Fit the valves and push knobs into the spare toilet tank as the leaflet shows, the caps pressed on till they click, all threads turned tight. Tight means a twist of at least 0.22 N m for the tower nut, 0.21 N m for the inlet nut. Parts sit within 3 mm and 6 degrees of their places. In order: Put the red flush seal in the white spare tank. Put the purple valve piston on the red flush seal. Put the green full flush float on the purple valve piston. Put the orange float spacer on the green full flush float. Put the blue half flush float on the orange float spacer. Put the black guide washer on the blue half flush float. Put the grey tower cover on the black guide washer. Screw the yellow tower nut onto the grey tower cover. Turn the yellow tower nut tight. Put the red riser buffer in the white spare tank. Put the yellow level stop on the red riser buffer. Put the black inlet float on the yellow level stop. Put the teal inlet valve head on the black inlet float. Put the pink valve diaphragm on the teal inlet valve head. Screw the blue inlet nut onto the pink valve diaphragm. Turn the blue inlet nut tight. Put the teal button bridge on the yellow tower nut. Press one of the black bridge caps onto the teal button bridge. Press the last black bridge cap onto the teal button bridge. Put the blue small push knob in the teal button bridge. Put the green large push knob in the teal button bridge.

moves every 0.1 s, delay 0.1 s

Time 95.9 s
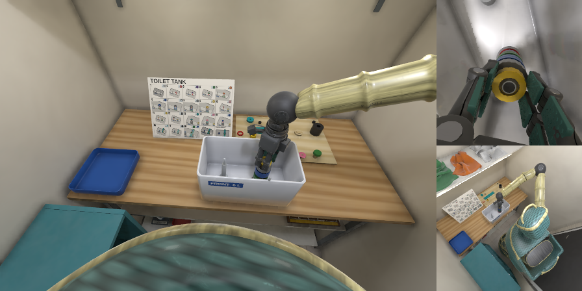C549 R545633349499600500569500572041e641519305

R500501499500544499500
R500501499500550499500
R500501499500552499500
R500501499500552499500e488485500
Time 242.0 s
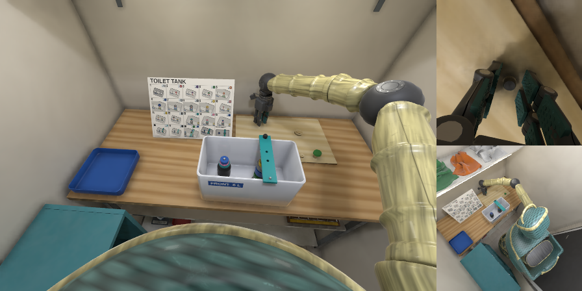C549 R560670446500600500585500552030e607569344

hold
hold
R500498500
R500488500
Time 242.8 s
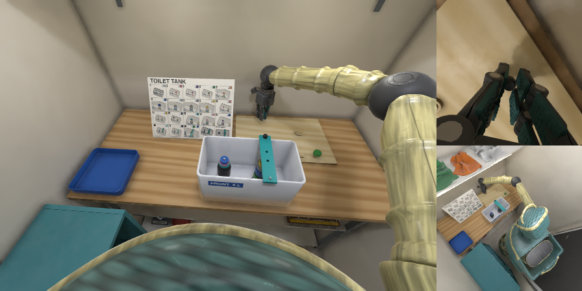C549 R560655444501600501586499551014e610560341

R495456471499507501500
R494462462499507500500
R493468456499507500500
R492472452499508501500
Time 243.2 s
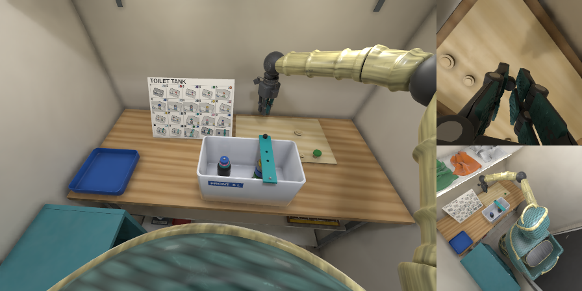C549 R558639429500600501591499542014e620544333

R492473451499508501500
R492474450499508500500
R492474450499508500500
R492475450498508500500
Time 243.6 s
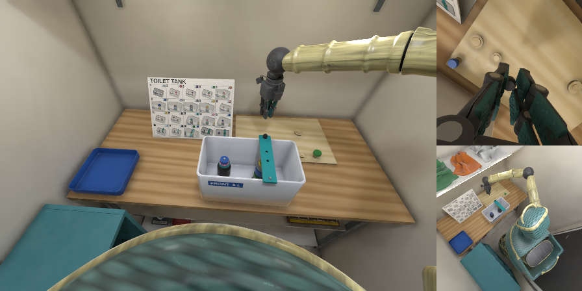C549 R554627408500600502595499531014e630531322

R492476450498508501500
R492479449499508501500
R491483447499507500500
R491487446499507500500
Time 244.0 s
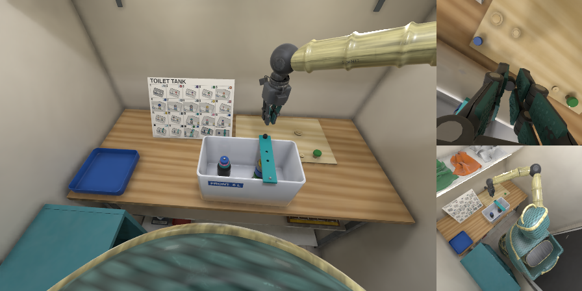C549 R552619389500600501598500521014e635522313

R490491446499508500500
R491494445499508500500
R491497444499508500500
R491498444499508501500
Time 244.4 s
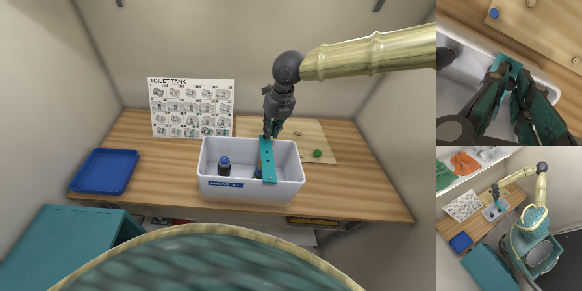C549 R548615365500600501600499510014e639514302

R490499444498508501500
R491499445498507500500
R491499446499507500500e504488483
R491499449499507500500e504490485
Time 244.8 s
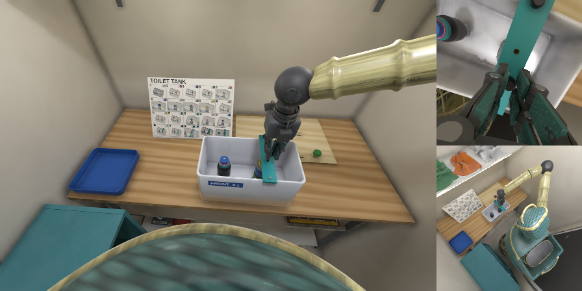C549 R544615339500600501600500497014e643506292

R492501455499505500500
R494505467499503500500
R496508479
R498507490
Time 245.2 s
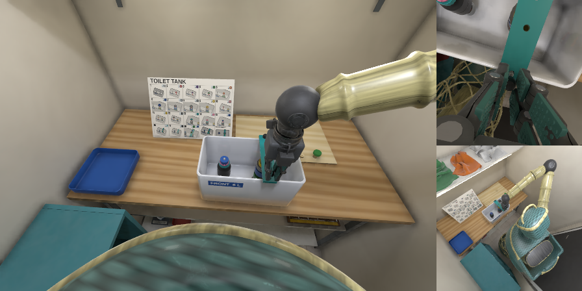C549 R542616325500600501600500492014e642503289

hold
hold
hold
R501502505
R502504509
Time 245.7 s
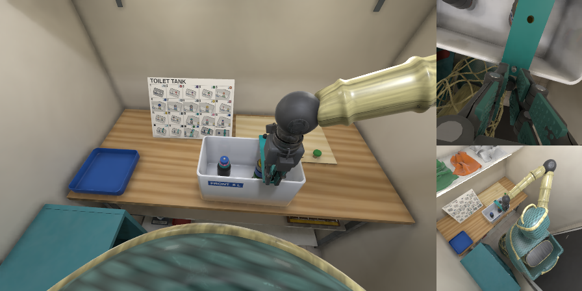C549 R542617323500600500600500492014e642503289

R502506509
R502506506
R501507502
R500507500
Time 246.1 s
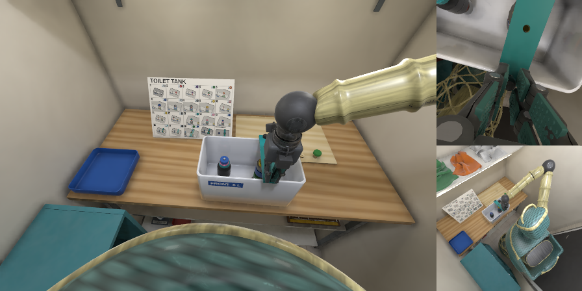C549 R543619326500600500600500492014e642505291

hold
hold
hold
R499503500
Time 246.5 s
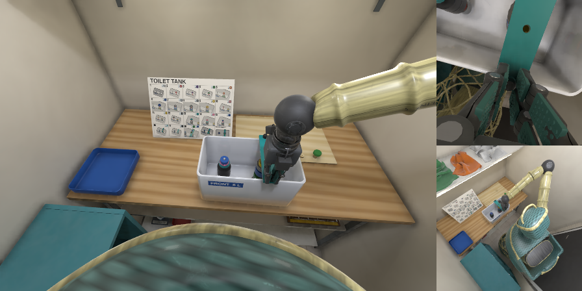C549 R543621326500600500600500492014e642505292

R499506500
R500508500
R500509500
R500510500
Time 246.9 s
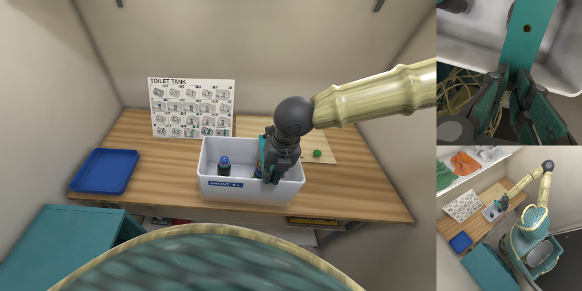C549 R543622327500600500600500492014e642505293

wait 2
R499504501
R499499500
R499498500
hold
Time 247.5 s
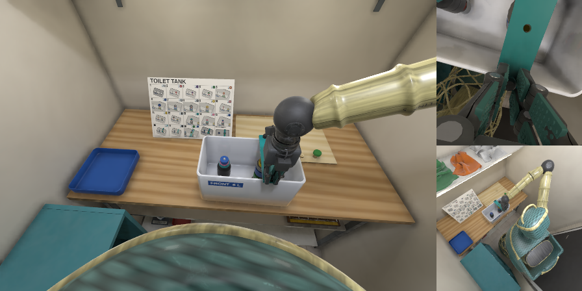C549 R543622326500600500600500492014e642505292

hold
R499500500
hold
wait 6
R499500500500500500514
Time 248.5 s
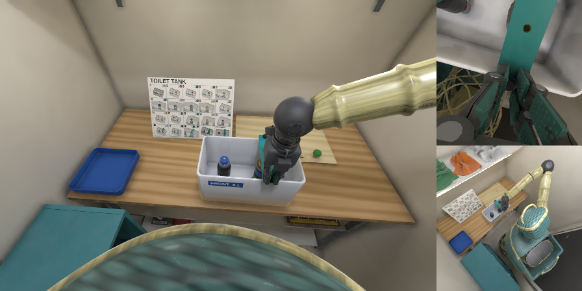C549 R543622326500600500600500492014e642505292

hold
hold
hold
R500497501
R499487504
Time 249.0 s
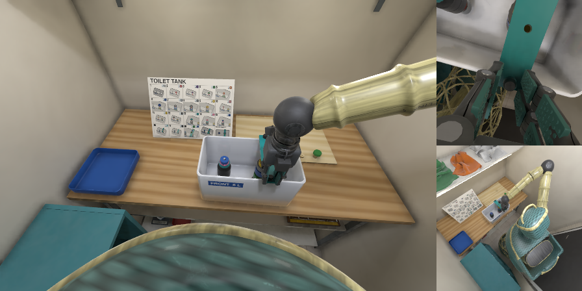C549 R543622326500600500600500492028e642505292

R497479512500500500509
R493483528
R490492543
R488499552
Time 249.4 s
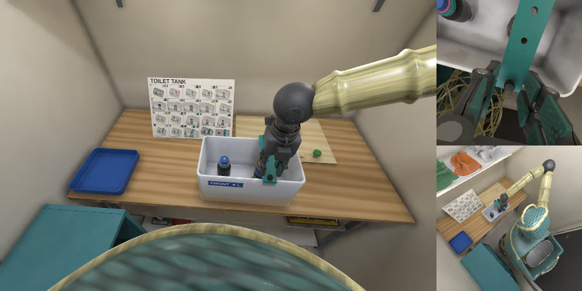C549 R542616333500600500600500492037e640503292

R488501553
R488502552
R488502552
R488503553e481514528
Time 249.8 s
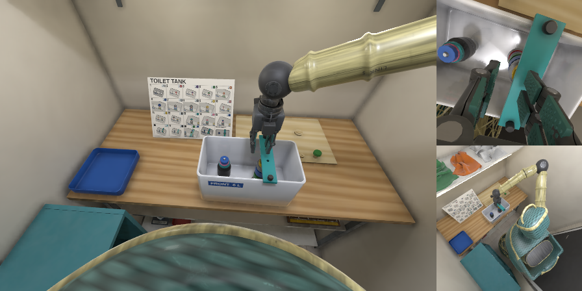C549 R536616354500600499600500492037e632506304

R488504553
R489507552
R489514549
R491528540
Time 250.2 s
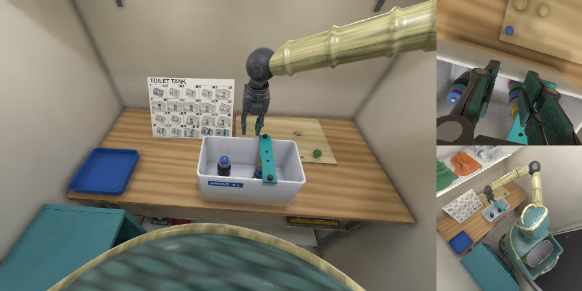C549 R531618380500600499600500492037e620514319

R493540530
R497548517
R499552507
R500550501
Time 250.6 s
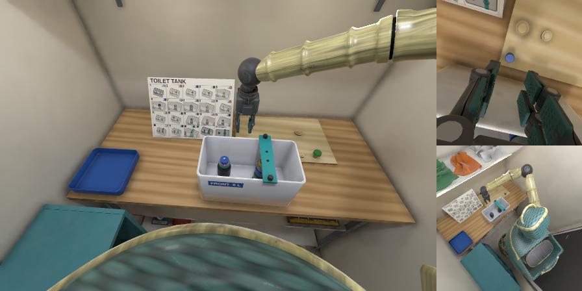C549 R528633390500600499600500492037e615523327

R500544500
R500534500
R500523500
R500512499
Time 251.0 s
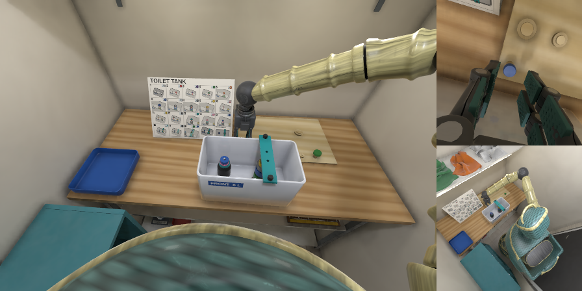C549 R528653391500600499600500492037e613533333

hold
hold
hold
R500509500
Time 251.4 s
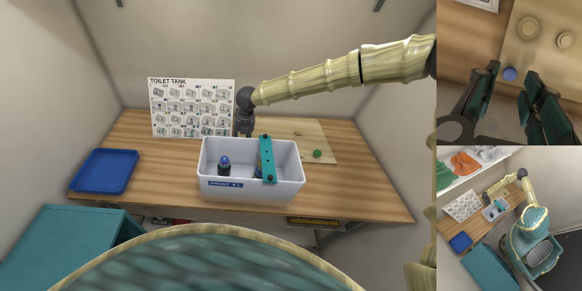C549 R528654391500600500600500492037e613534333

R500518500
R500522500
R500519501
R500512500
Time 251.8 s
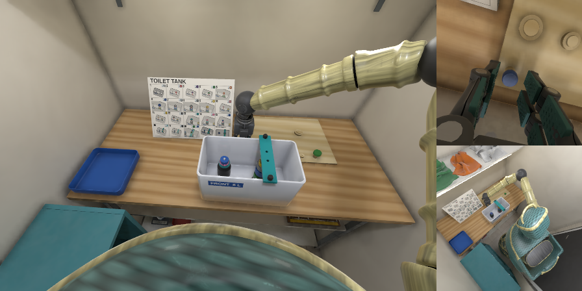C549 R528662391500600500600500492037e611538335

R500506499
hold
hold
R499499500500500500474
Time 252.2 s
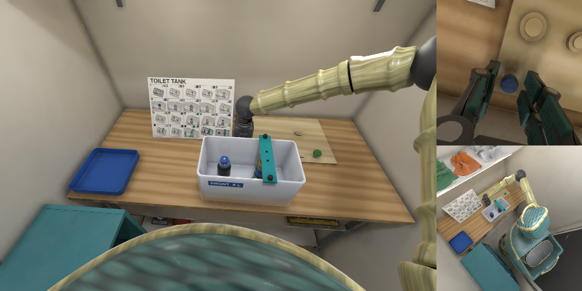C549 R528664391500600500600500492037e611539336

hold
hold
R500500500
R500499500
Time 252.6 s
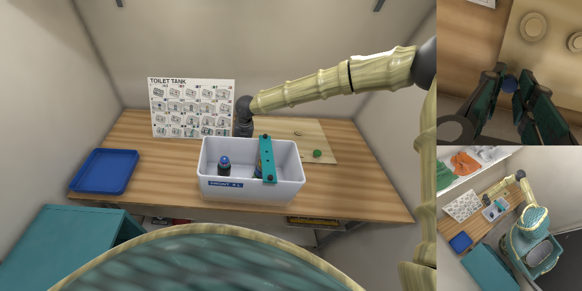C549 R528664391500600500600500492021e611539336

R500489500
R500477500
R500463500
R500454500
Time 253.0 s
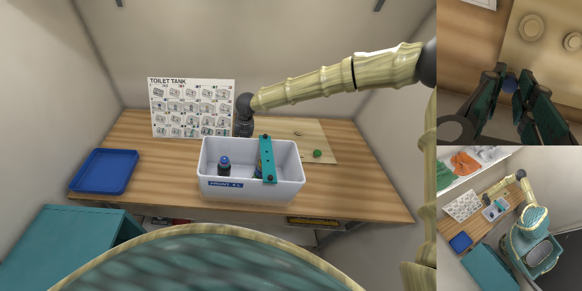C549 R528659391500600500600500492021e612536335

R499449499
R500447499
R501445498
R501446495
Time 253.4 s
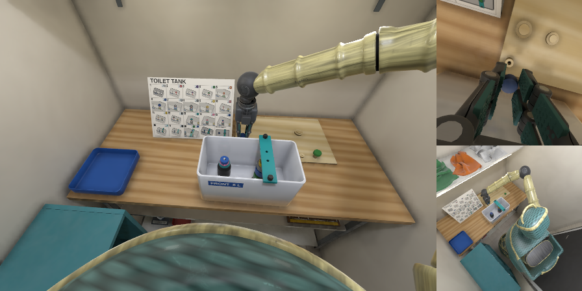C549 R528638391500600500600500492021e615525328

R504449489
R508454481
R513466468
R517479456
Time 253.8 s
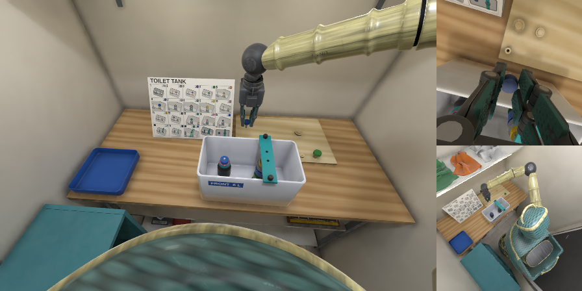C549 R530616386500600500600500492021e620514319

R520490451
R520497450
R518502454e528497472
R516504460
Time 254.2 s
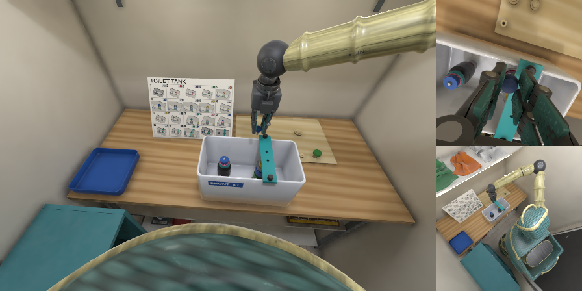C549 R538610366500600501600500492021e631507305

R512507471
R507509482
R502507491
R500503497
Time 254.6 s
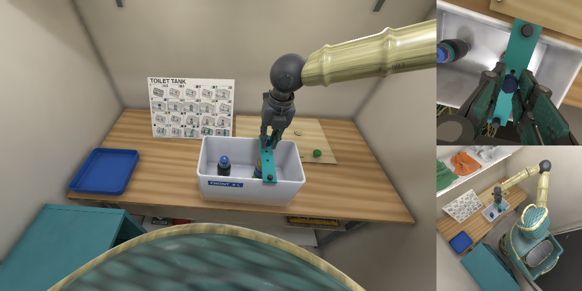C549 R544613353500600500600500492021e639507297

hold
hold
R502503503500500501500
R503505505500500502500
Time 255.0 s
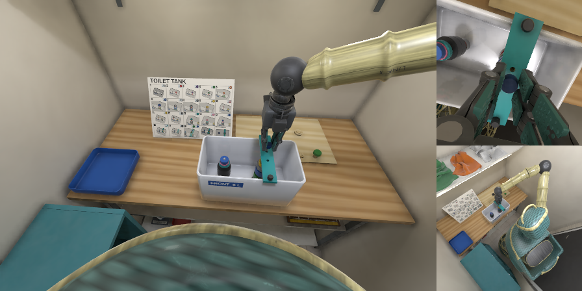C549 R544614353500600500600500492021e639508297

R503507504500500502500
R502507502
R500506501
R499506500
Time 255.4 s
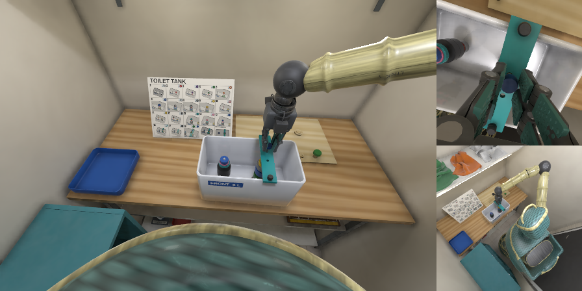C549 R545617354498600500600502492021e641510298

R500504500
R500502500500500501500
R500500500
hold
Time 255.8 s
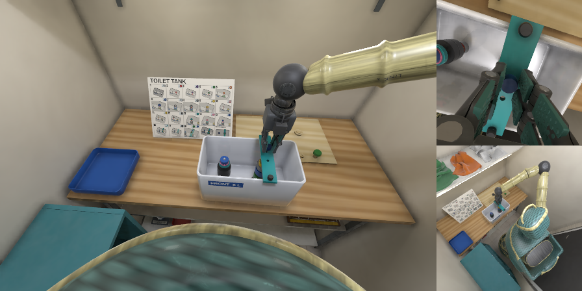C549 R545618354497600500600503492021e641510298

R500501500
R499505500
R500510500
R500512500
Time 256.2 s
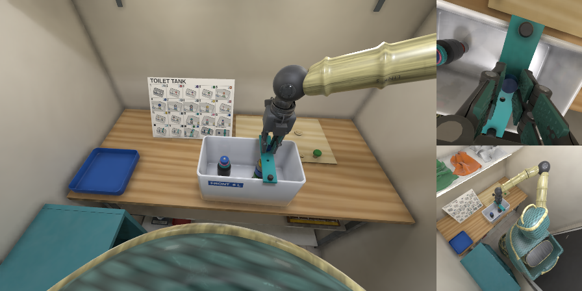C549 R545620354497600500600503492021e641511299

R499510500
R499505499
hold
R500501500
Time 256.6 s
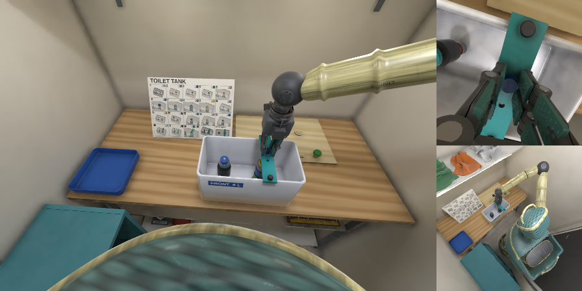C549 R545623354497600500600503492021e641512300

hold
R500500500
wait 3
R499500500500500500514
hold
hold
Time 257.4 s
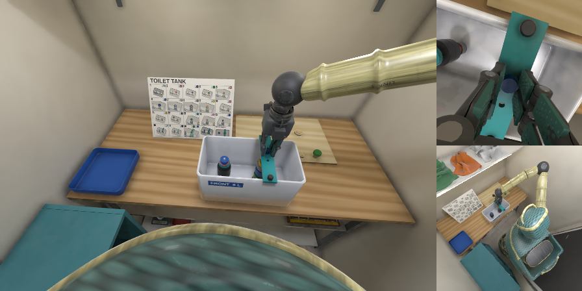C549 R545623354497600500600503492029e641512300

hold
R500499500
R504491502500502500500
R509481504500505499515
R522482509500510499500
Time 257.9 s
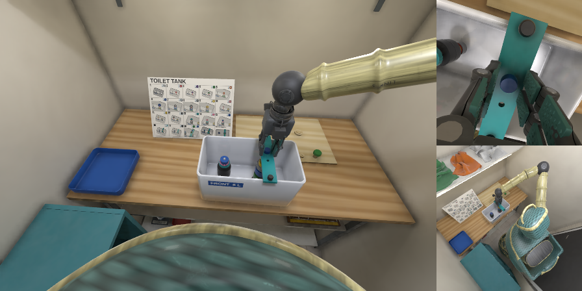C549 R547620355497600500599503490035e642511297

R536490515500515500500
R546497519500518500500
R549501520500519499500
R548502520500519499500
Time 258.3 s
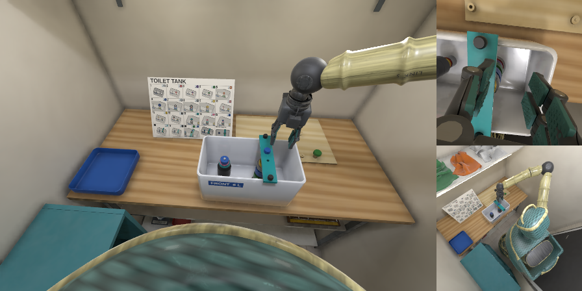C549 R560616360497600500596503471050e647511291

R547503520500519499500
R547507519500519499500
R547512519500519499500e512511492
R545518519500519499500e511513496
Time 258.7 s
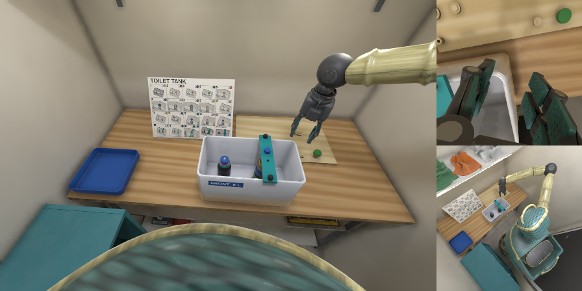C549 R583618370498600500582502442050e655516284

R543523518500519498500e508513500
R540527517500519498500
R538530516500518499500
R536534515500518499500
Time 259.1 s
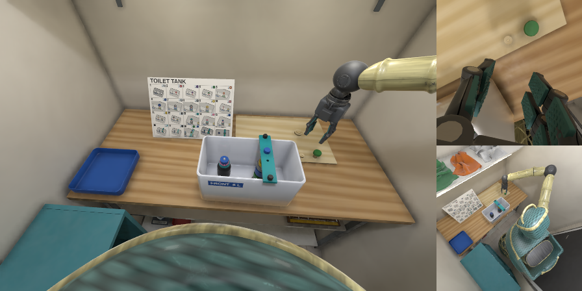C549 R599627377499600500565501424050e658520284

R534536514500519499500
R528539512500516499500
R522539509501512499500
R513534506501507499500
